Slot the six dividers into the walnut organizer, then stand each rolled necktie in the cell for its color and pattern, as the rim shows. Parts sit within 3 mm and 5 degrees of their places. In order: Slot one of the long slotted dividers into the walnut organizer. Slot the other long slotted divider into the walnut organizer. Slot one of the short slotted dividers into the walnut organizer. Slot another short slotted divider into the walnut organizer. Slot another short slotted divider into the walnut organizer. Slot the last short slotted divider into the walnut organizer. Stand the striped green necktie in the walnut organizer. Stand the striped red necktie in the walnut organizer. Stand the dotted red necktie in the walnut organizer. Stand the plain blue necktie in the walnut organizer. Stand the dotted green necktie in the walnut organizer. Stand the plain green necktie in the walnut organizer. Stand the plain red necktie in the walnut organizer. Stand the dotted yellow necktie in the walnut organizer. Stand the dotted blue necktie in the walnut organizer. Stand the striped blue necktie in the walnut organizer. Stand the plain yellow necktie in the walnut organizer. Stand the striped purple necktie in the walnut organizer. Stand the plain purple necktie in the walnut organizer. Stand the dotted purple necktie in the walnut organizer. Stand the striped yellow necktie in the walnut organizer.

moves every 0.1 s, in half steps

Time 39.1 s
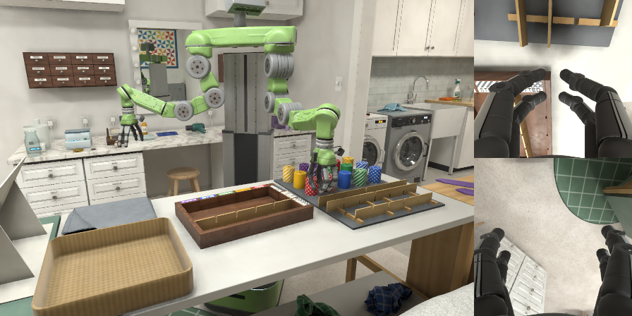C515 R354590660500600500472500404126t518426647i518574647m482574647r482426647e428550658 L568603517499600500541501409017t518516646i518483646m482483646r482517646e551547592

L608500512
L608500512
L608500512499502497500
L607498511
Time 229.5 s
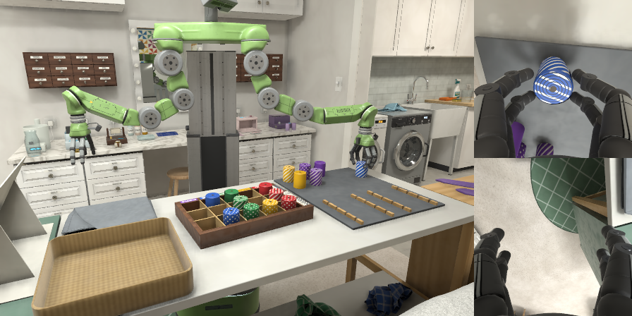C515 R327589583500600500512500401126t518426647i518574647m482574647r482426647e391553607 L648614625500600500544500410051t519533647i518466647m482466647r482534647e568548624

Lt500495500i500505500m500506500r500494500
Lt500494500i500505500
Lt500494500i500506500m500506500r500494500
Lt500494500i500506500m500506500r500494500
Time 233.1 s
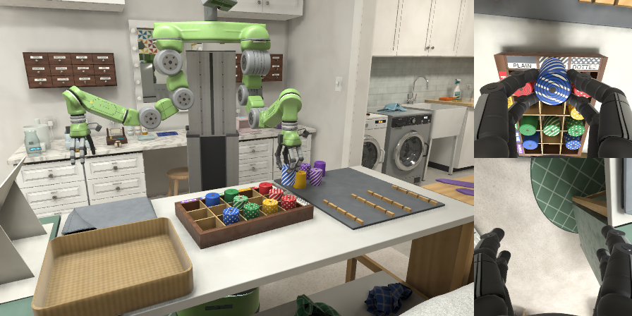C515 R327589583500600500512500401126t518426647i518574647m482574647r482426647e392553607 L540592542501600500544500410035t519525646i518474646m482476646r482524646e517555609

L400504440
L398504442
L400504443
L398504444
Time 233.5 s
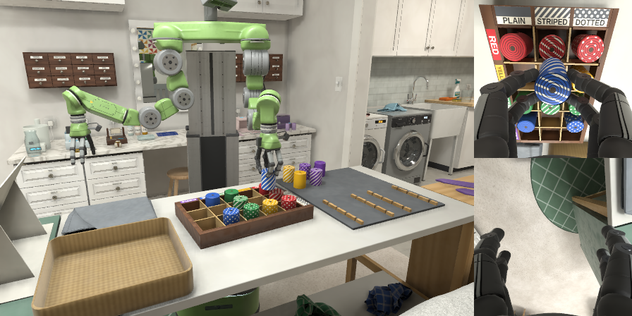C515 R327589583500600500512500401126t518426647i518574647m482574647r482426647e392553607 L522592532501600500544500410035t519525646i518474646m482476646r482524646e513555600

L398504444
L396504445
L396504445
L397506447
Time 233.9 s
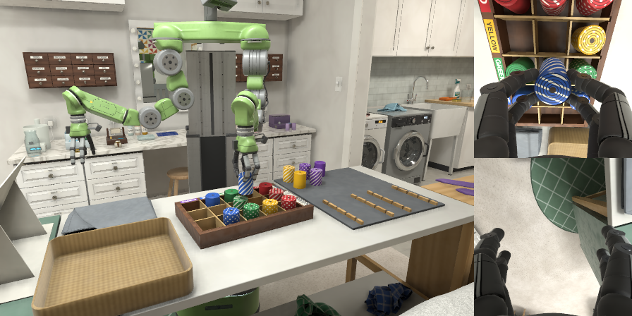C515 R327589583500600500512500401126t518426647i518574647m482574647r482426647e392553607 L498592520501600501544500410035t519525646i518474646m482476646r482524646e506554588

L400512450
L409518456
L436524467
L464526479m500512497
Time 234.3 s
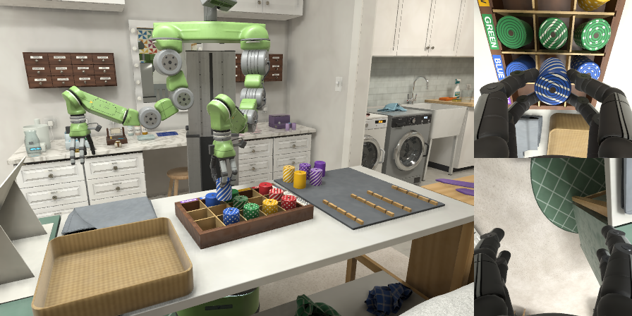C515 R327589583500600500512500401126t518426647i518574647m482574647r482426647e392553607 L479594512501600501544500410035t519525646i518474646m482476646r482524646e498553579

L485520489
hold
hold
hold
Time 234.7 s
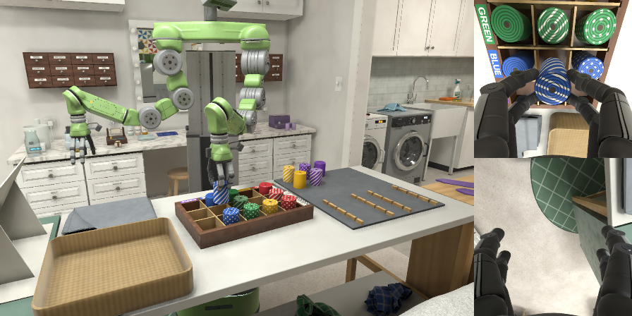C515 R327589583500600500512500401126t518426647i518574647m482574647r482426647e392553607 L478596511500600500544500410035t519525646i518474646m482475646r482524646e498554579

L497532495
L497560495
L499578496
L499580496
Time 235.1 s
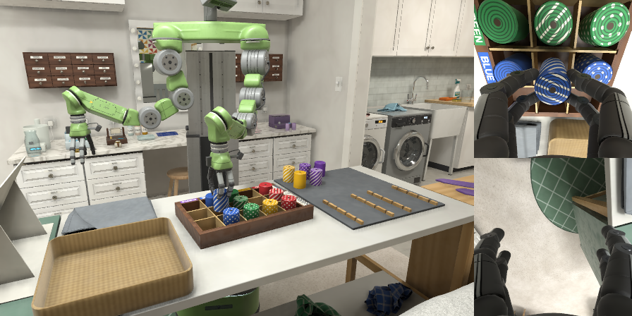C515 R327589583500600500512500401126t518426647i518574647m482574647r482426647e392553607 L478606511500600500544500410035t519525646i518474646m482475646r482524646e498557580

L499564496
L498542497498498501500
L497520495
hold
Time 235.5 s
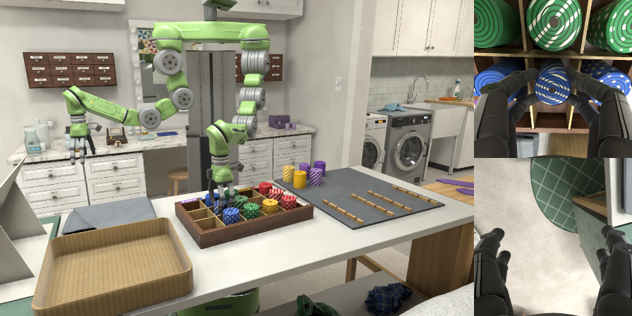C515 R327589583500600500512500401126t518426647i518574647m482574647r482426647e392553607 L478615511500600500545500411035t519525646i518474646m482475646r482524646e499560581

hold
L498506497
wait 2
Lt500495499i500507499m500506499r500494499
Lt500499500i500501500m500501500r500499500
Lt500501500i500499500m500499500r500501500
Lt500502500i500499500m500499500r500501500
Lt500502500i500498500m500498500r500502500
